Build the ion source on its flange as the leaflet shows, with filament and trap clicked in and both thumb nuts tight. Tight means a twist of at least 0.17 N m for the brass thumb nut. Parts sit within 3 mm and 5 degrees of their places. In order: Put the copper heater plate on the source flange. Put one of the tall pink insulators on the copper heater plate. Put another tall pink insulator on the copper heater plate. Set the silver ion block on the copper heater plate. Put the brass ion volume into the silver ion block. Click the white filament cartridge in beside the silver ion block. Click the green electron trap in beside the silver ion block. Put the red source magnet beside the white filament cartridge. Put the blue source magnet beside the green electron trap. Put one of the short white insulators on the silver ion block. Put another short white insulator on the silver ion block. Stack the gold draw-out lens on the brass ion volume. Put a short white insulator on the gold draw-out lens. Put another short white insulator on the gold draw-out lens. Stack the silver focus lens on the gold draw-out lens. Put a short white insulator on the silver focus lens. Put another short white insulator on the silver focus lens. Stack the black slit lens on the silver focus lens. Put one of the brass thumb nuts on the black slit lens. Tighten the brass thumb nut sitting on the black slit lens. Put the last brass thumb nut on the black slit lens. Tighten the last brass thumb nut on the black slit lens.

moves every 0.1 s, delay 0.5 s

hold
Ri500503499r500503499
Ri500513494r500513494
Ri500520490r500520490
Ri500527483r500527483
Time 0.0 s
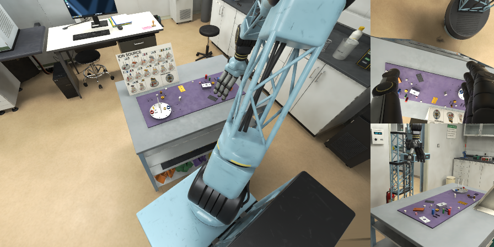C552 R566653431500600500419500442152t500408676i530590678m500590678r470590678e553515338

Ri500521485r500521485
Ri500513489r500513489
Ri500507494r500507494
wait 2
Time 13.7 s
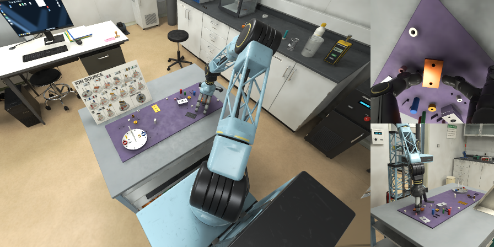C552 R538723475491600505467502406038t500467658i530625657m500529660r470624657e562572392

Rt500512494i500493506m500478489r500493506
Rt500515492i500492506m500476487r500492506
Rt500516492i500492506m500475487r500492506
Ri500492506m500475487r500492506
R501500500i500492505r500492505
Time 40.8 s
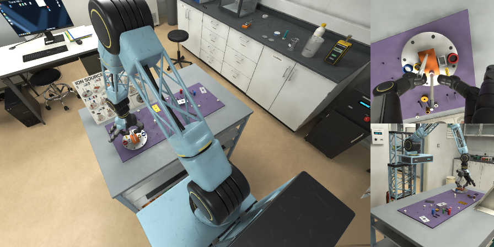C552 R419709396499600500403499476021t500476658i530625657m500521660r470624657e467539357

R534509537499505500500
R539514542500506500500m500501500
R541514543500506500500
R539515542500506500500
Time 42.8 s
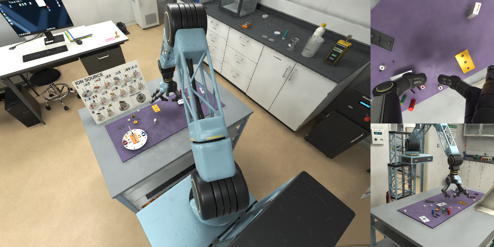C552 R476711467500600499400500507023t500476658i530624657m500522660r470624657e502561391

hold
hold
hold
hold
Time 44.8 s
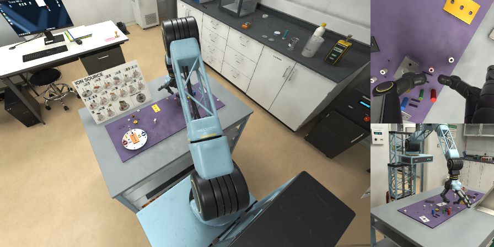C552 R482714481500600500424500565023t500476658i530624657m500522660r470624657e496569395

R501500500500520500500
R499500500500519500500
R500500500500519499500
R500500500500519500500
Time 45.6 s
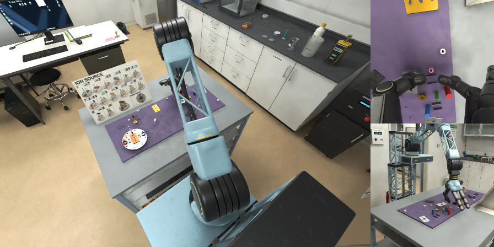C552 R482714481500600500470500595023t500476658i530624657m500522660r470624657e489570393

R501500500500510500500
R500500500500508500500
R499500500500505500500
R500499500501503500500
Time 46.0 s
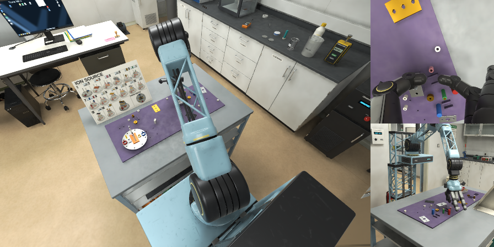C552 R483714481500600500492500600023t500476658i530624657m500522660r470624657e487570393

R500500500
R500500500500500500500
hold
hold
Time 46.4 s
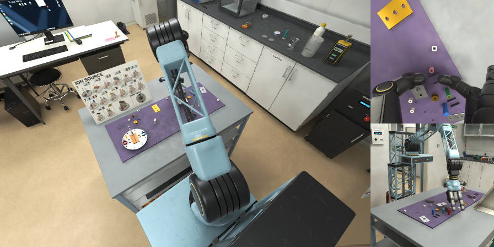C552 R483714481499600500504500600023t500476658i530624657m500522660r470624657e486571392

hold
R500499500500496500500
R500500500500491500500
R500500500500486500500
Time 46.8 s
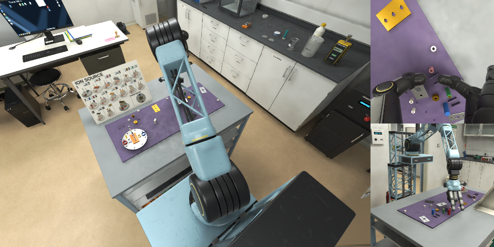C552 R483714481500600500505500600023t500476658i530624657m500522660r470624657e486571392

R500500499500483500500
R500499500500481500500
R501500499500480500500
R501500500500480500500
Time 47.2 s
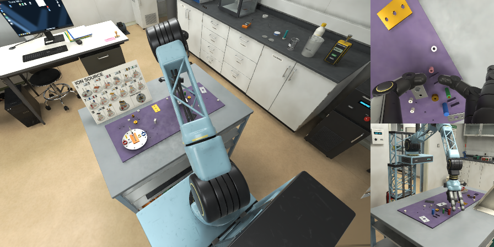C552 R483714481500600500499500600023t500476658i530624657m500522660r470624657e486571392

R500500499500481500500
R500500500500481500500
R500500500500480500500
R500500500500480500500
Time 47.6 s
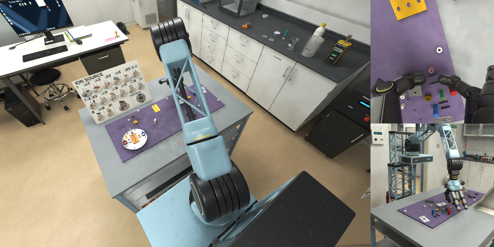C552 R483714481500600500473500596023t500476658i530624657m500522660r470624657e490570393

R500499500500480500500
R501500499500481500500
R500500500500481500500
R500500500500480500500
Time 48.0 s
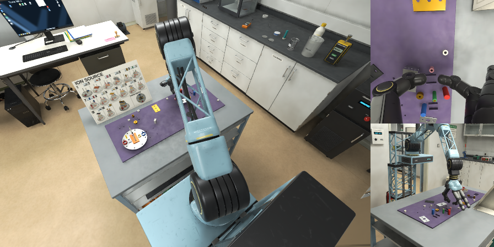C552 R483714481500600500448500585023t500476658i530624657m500522660r470624657e493569394

R500499500500480500500
R501500499500481500500
R500500499500481500500
R500500500500480500500
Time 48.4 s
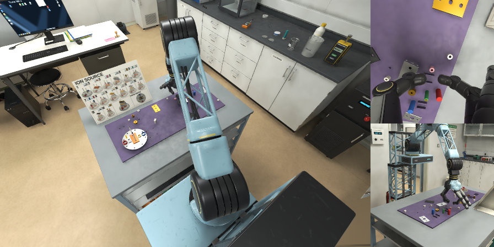C552 R483714481500600500426500568023t500476658i530624657m500522660r470624657e496569395

R500499500500480500500
R500500499500480500500
R500500499500481500500e506500502
R500500500500481501500
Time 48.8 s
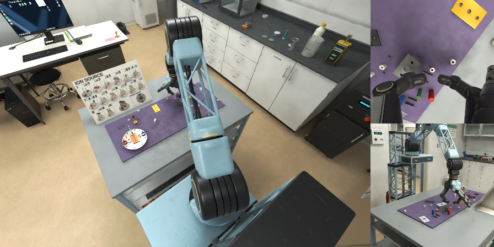C552 R483714480500600500411500545023t500476658i530624657m500522660r470624657e500569395

R500500500499481501500
R501500499499480500500
R500500500500480500500
R499500500501480500500
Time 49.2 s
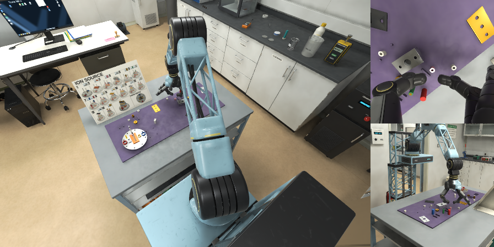C552 R483714480500600500402500518023t500476658i530624657m500522660r470624657e504568396

R500500500500481500500
R501500499500481500500
R500500499500480500500
R500500499500480500500
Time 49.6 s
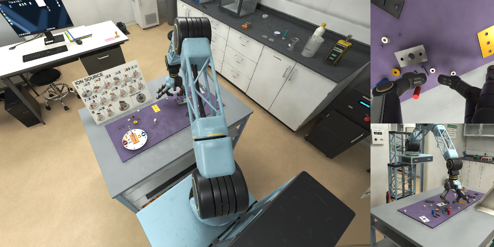C552 R483714480500600500401500490023t500476658i530624657m500522660r470624657e507569397

R500500500500481500500
R501500500500481500500
R499500500500480500500
R500500499500480500500
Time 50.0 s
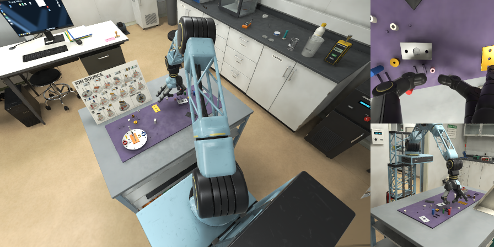C552 R483715480500600500407500462023t500476658i530624657m500522660r470624657e511569397

R500500500500480500500
R500500499500481500500
R500500499500481500500
R500500500499481500500
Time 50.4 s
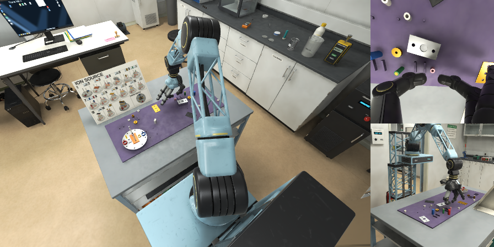C552 R483714480500600500421500438023t500476658i530624657m500522660r470624657e514570398

R500499500499480501500
R500499500500480501500
R501500500500481500500
R500500499500481500500
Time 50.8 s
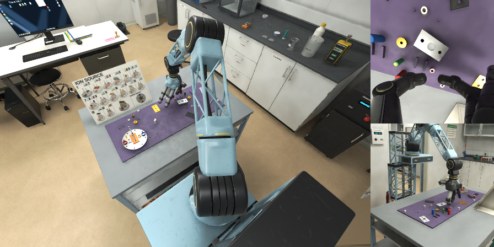C552 R483715480500600500441500419023t500476658i530624657m500522660r470624657e518570399

R499500500500482500500
R500500499500484500500
R501500499500486500500
R500501499500488500500
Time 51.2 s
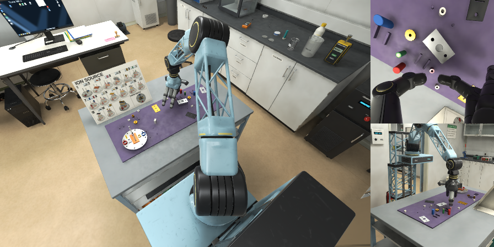C552 R483714480500600500466500406023t500476658i530624657m500522660r470624657e522572399

R500500500500491500500
R500500500500493500500
R500499500500495500500
R500500500500497500500
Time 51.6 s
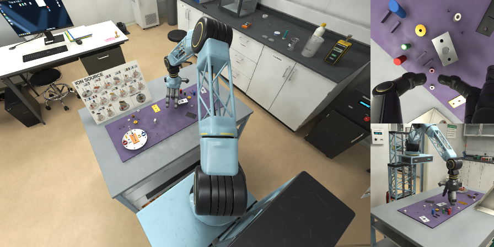C552 R483715480500600500491500400023t500476658i530624657m500522660r470624657e525573400

hold
hold
hold
R500499500
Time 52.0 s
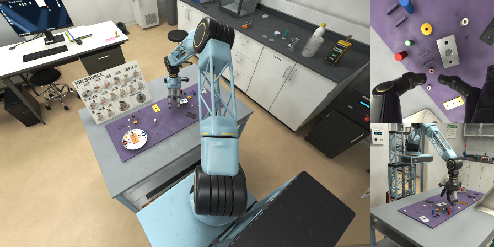C552 R483714480500600500501500400023t500476658i530624657m500522660r470624657e526573400

hold
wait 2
R500500500500504500500
R500500500500509500500
R500500500500514500500
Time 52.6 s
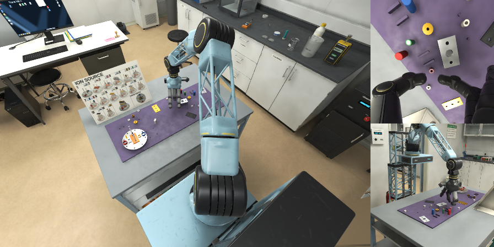C552 R483714480500600500501500400023t500476658i530624657m500522660r470624657e526573400

R500500500500517500500
R499500500500519500500
R499500499500520500500
R500500500500520500500
R500499500500520500500
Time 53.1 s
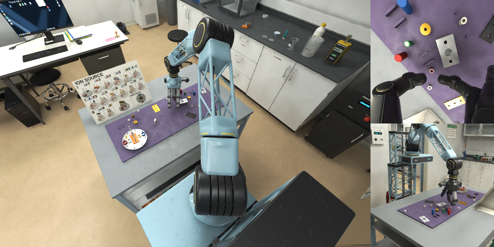C552 R483715480500600500490500400023t500476658i530624657m500522660r470624657e525573400

R500499500500520500500
R499499500500520500500
R500500500500520500500
R500500501500520500500
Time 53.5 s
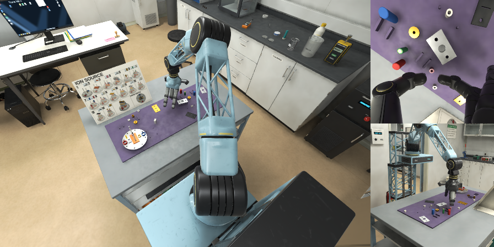C552 R483715480500600500463500407023t500476658i530624657m500522660r470624657e522572399

R500500500500520500500
R500499500500520499500
R500499500500519499500
R499500500500519500500
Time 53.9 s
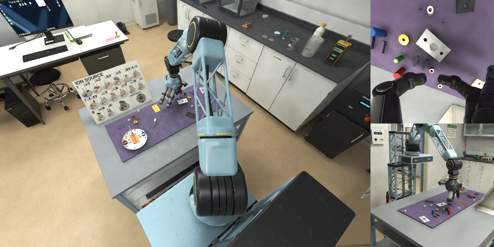C552 R483714480500600500438499421023t500476658i530624657m500522660r470624657e518571399

R500500500500520500500
R500500500500520500500e487497497
R500500500500520500500
R499500500500520500500
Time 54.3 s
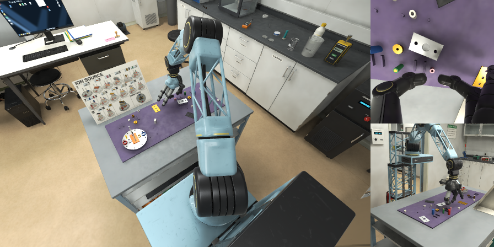C552 R483714480500600500419500442023t500476658i530624657m500522660r470624657e514570398

R500500500500520500500
R500500500500519499500
R499500500500519499500
R500500500501520500500
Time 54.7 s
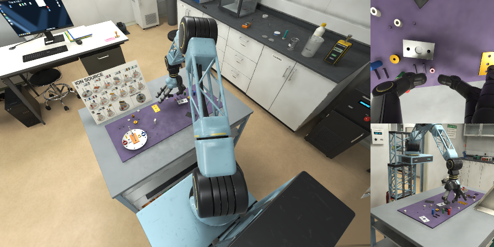C552 R482715480500600500406499467023t500476658i530624657m500522660r470624657e510569397

R500499500501520500500
R501499500500520500500
R499499500500520500500
R500500500500520500500
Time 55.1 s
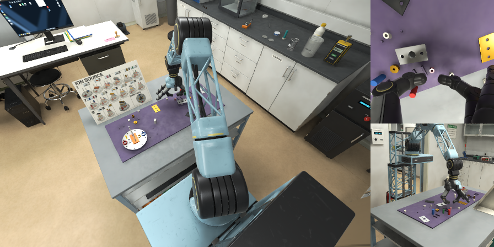C552 R483715480500600499400500494023t500476658i530624657m500522660r470624657e506569397

R500500500500519500500
R500500500500520500500
R499500500500520500500
R500500500500520500500
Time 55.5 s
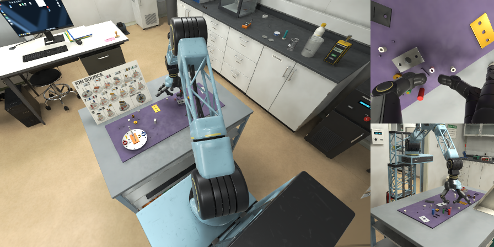C552 R483715480500600500403500523023t500476658i530624657m500522660r470624657e503569396

R500500500500519500500
R500500500500520500500
R499500500500520500500
R500499500500520500500
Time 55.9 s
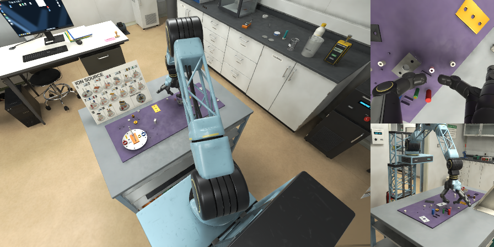C552 R482715480500600500413500549023t500476658i530624657m500522660r470624657e499569395

R500500500500519500500
R500500500500520499500
R500500500500520499500
R500500500500520500500
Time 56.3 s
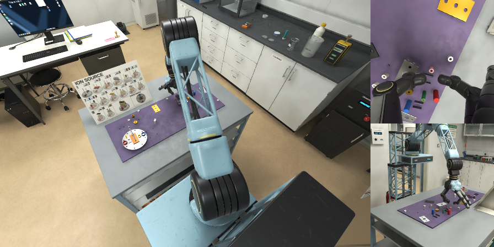C552 R482715480500600500430500572023t500476658i530624657m500522660r470624657e496569394

R499500500500519500500
R500500500500518500500
R499500500500516500500
R500500500500514500500
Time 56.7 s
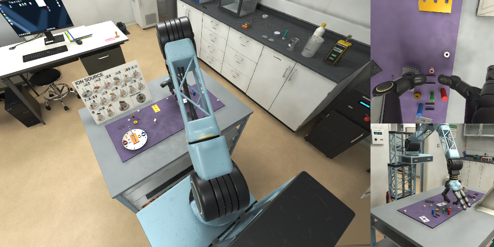C552 R482715480500600500453500588023t500476658i530624657m500522660r470624657e492570394

R500499500500512500500
R500499500500510500500
R500500500500507500500
R500500500500505500500
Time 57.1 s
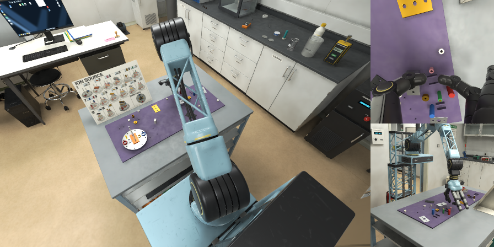C552 R482715481500600500477500597023t500476658i530624657m500522660r470624657e489570393

hold
R500499499500501500500
hold
R500500500
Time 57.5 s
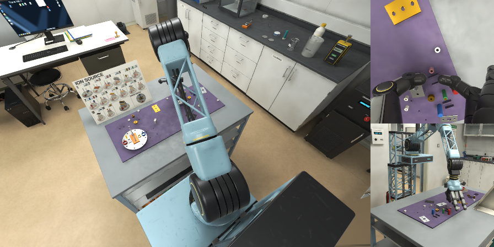C552 R482715481500600500492500600023t500476658i530624657m500522660r470624657e487571393

hold
hold
hold
R501501500500504500500
